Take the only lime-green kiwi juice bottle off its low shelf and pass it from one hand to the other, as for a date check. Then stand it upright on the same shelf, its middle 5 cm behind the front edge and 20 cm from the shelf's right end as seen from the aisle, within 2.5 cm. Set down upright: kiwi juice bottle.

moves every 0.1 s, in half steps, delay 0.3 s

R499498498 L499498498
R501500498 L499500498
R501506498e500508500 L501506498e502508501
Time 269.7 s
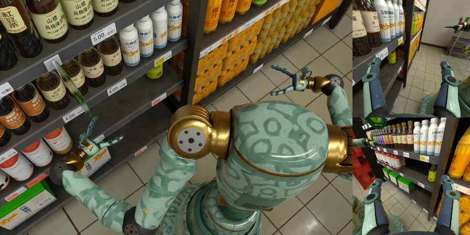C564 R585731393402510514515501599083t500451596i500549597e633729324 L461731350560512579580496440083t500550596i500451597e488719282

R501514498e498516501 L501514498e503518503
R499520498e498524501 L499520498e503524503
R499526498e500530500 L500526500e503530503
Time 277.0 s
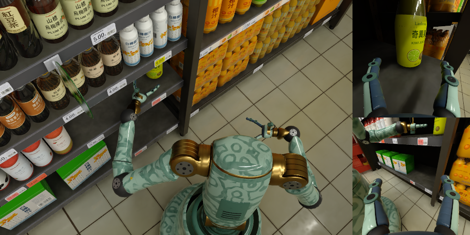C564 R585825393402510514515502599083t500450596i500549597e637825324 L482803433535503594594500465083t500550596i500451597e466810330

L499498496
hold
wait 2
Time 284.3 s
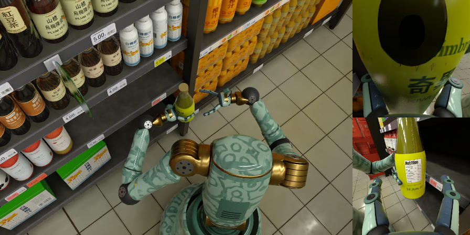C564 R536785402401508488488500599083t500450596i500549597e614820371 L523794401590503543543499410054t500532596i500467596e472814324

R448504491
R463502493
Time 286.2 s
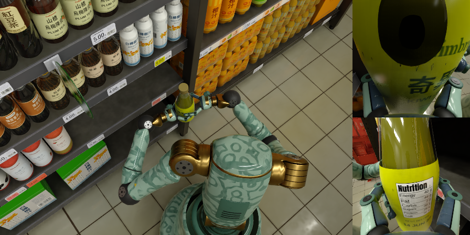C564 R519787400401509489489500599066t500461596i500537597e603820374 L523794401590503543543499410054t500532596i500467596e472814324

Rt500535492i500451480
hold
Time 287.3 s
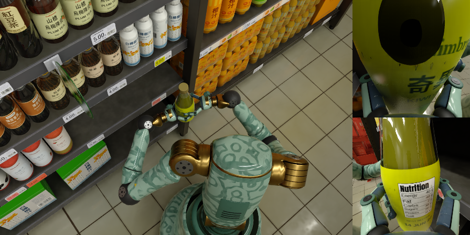C564 R519787400401509489489500599061t500464597i500536597e603820373 L523794401590503543543499410058t500533596i500464596e472814324

Lt500511500i500487498
Li500494498
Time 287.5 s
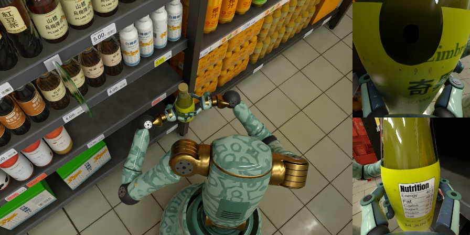C564 R519788400401509489489500599061t500464597i500536597e603820373 L523794401590504543543499410063t500536596i500462596e472814324

Lt500499501i500499500
Li500501501
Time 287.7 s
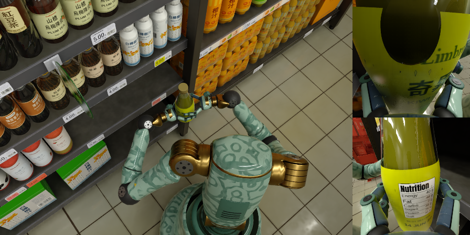C564 R519788400401509489489500599061t500464597i500536597e603820373 L523794401590504543543499410083t500547596i500451596e472814324

Li500503502
Li500505502
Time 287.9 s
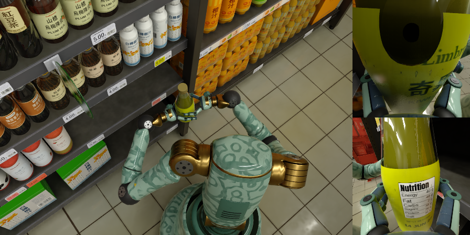C564 R519788400401509489489500599061t500464597i500536597e603820373 L523794401590504543543499410083t500551596i500445594e471814324

Li500506503
Li500506503
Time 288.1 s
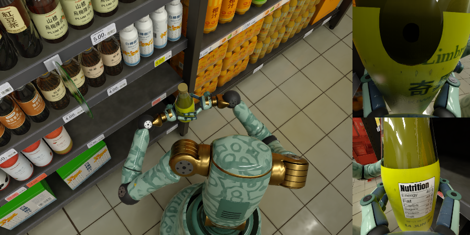C564 R519788400401509489489500599061t500464597i500536597e603820373 L523794401590504543543499410083t500550596i500444594e471814324

R504496501501500502500 L499498496
R526496512500498506500 L484500488i500505502
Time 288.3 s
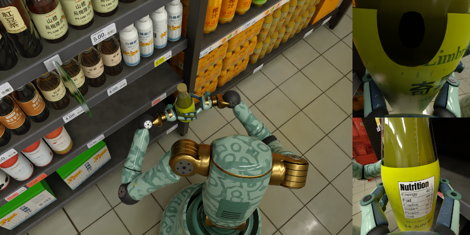C564 R519788400401509489489500599061t500464597i500536597e603820373 L523794401590504543543499410083t500550596i500447595e471814324

R544496526498498509500 L467506476
R533502537495504512500 L454520458i500501500
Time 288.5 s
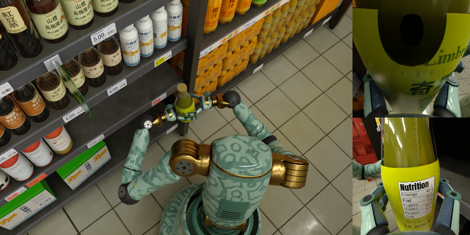C564 R519788400401509489489500599061t500464596i500536597e603820373 L523794401590504543543499410083t500550596i500448596e471814324

R506508546491512513500 L449532447i500499499
R478514541485516500500 L461530453
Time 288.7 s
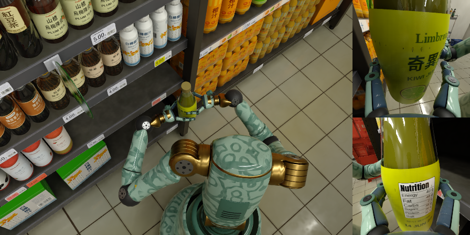C564 R523788402401507488488500599061t500464596i500536597e604820373 L520794399590504543543499410083t500549596i500451598e472814323

R458520530479516485500 L477524467
R448524522475516478500 L488520476
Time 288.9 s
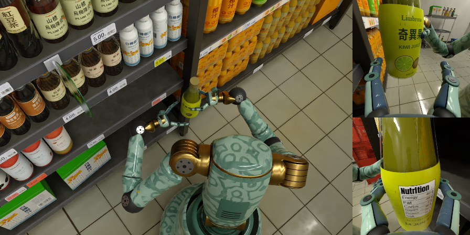C564 R525788407400502491491503600061t500464596i500536597e606821372 L515797394590504543543499410083t500549596i500452598e475814317

R443528519475516476500 L493516481i500499500
R441526518477516477500 L496512485
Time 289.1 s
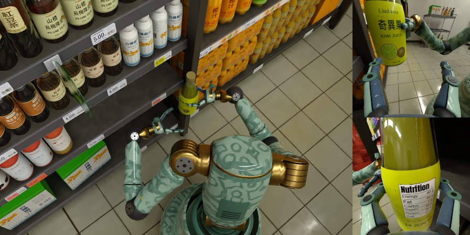C564 R522791411400504496497509600061t500465596i500536597e604821372 L511801390590504543543499410083t500549596i500452597e479814311

R438520516480514478500 L499508488
R441506513485514481500 L500504492
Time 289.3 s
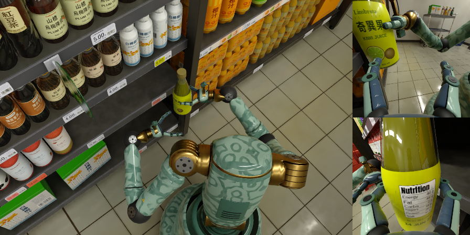C564 R516794414401512501504519598061t500465596i500537597e600819375 L510803388590504543543499410083t500549596i500451597e481814308

R445492512490512484500
R449478509493512489500e459462523 L501500498
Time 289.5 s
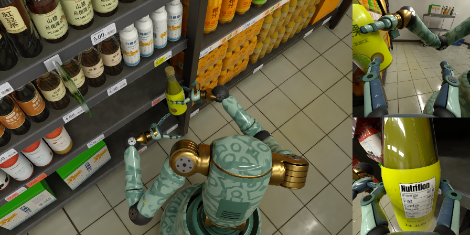C564 R509798416402521506511526596061t500465596i500537597e596817377 L509804386590504543543499410083t500549596i500450597e482813307

R452470506498510494500e468456527
R456466505505510497500e474456526
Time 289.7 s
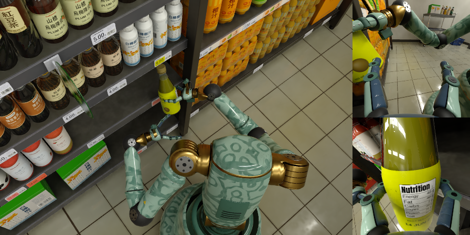C564 R502799417405528509518531594061t500465596i500537597e590814379 L509805386590504543543499410083t500549596i500450597e483813306

R456468507511510501500e475458521
R452476506517510508500e474468513
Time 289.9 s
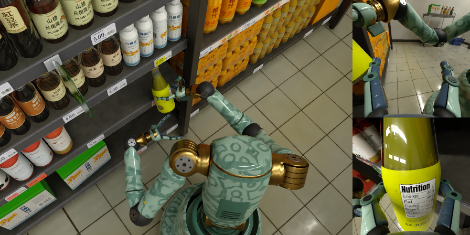C564 R496797419406532512523532592061t500465596i500537597e586810381 L509805386590504543543499410083t500549596i500450597e483813306

R450488507522510513500e472478505
R454496506527508518500e478486502
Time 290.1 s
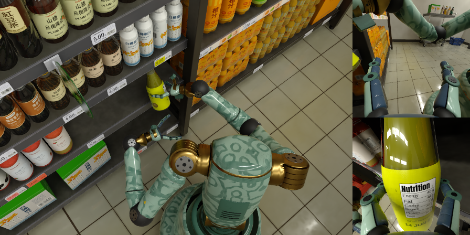C564 R491794420407532516526529592061t500465596i500537597e583805384 L509805386590504543543499410083t500549596i500450597e483813306

R462500504530506521500e480494495
R470504504531506523500e480500489
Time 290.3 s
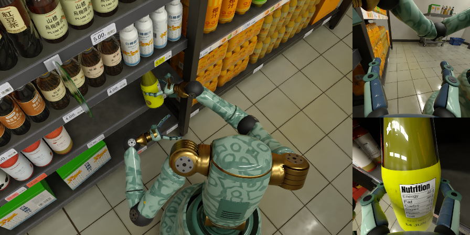C564 R486792421406528522529524593061t500465596i500537597e580802385 L509805386590504543543499410083t500549596i500450597e483813306

R476504502528504521500e485492498
R486504502523502517500e494482508
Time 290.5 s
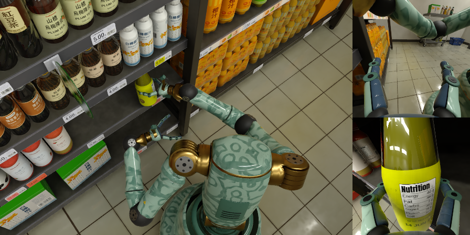C564 R480792422406519527530516594061t500465596i500537597e577800385 L509805386590504543543499410083t500549596i500450597e483814306

R494500502514502513500e499480511
R498496501508500506500
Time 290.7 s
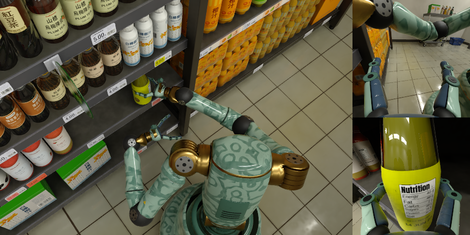C564 R477793423405507530531508595061t500465596i500537597e575800384 L509805386590504543543499410083t500549596i500450597e483813306

R499496498
R501498498
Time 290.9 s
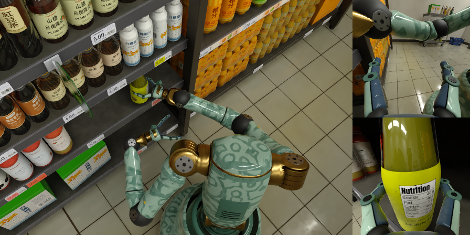C564 R476794423405500531531503595061t500465596i500537597e575799384 L509805386590504543543499410083t500549596i500450597e483814306

R501500496
R501502498e499494504
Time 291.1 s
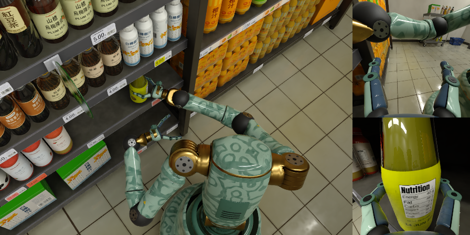C564 R475794424405498531531501595061t500465596i500537597e575797385 L509805386590504543543499410083t500549596i500450597e483813306

R501504498e499492504
R503502497e499494502
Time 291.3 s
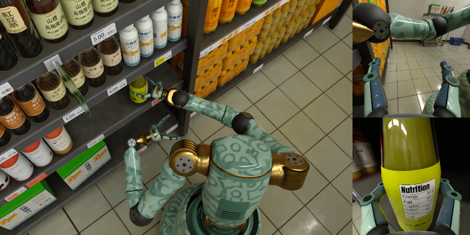C564 R475794423405498531531501595061t500465596i500537597e575797386 L509805386590504543543499410083t500549596i500450597e483813306

R503502495e498496501
Re498498501
